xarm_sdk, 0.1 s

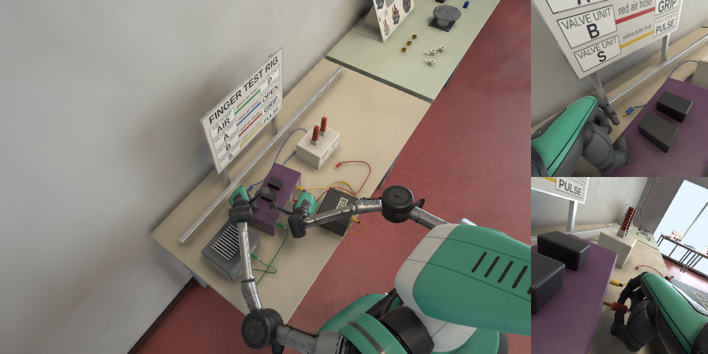R 604 17 38, 37 -11 -92, 38 -89 26, 2, tips 16 35 106, 19 57 109, 6 45 62, -10 43 56, -22 42 51. L 688 178 104, 2 -42 -91, -100 -1 -1, 12, tips 17 -28 106, 17 -66 108, 7 -44 74, -10 -40 66, -21 -39 60. Base. Camera 149 411 1185, 47 -26 -85, -55 -84 -5
right.set_servo_cartesian([603.9, 17.1, 37.5, 164.4, -16.5, 27.6])
right.set_gripper_position(17)
right.move_thumb(16.2, 34.5, 105.7)
right.move_index(18.8, 57.4, 109.4)
right.move_middle(6.2, 45.5, 62.0)
right.move_ring(-10.0, 43.2, 55.5)
right.move_little(-21.9, 41.6, 50.9)
left.set_servo_cartesian([687.7, 178.3, 104.3, -179.2, -24.6, -89.6])
left.set_gripper_position(103)
left.move_thumb(17.0, -28.1, 105.9)
left.move_index(17.3, -65.7, 108.2)
left.move_middle(6.6, -43.7, 74.3)
left.move_ring(-9.8, -40.3, 66.1)
left.move_little(-21.5, -39.0, 59.6)
base.move(0.0, 0.0, 0.0)

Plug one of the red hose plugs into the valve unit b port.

right.set_servo_cartesian([603.8, 16.1, 38.1, 164.1, -17.1, 28.2])
right.set_gripper_position(0)
right.move_thumb(18.1, 42.5, 102.2)
right.move_index(20.3, 47.6, 103.6)
right.move_ring(-10.2, 43.0, 56.0)
right.move_little(-21.4, 41.4, 51.5)
left.set_servo_cartesian([687.6, 178.3, 104.4, -179.2, -24.6, -89.6])
left.set_gripper_position(101)
left.move_thumb(16.8, -27.5, 106.3)
left.move_index(16.8, -66.1, 108.1)
left.move_middle(6.6, -43.8, 73.5)
left.move_ring(-9.9, -40.5, 65.5)
left.move_little(-21.0, -39.1, 58.8)
base.move(-0.1, -0.1, 0.0)
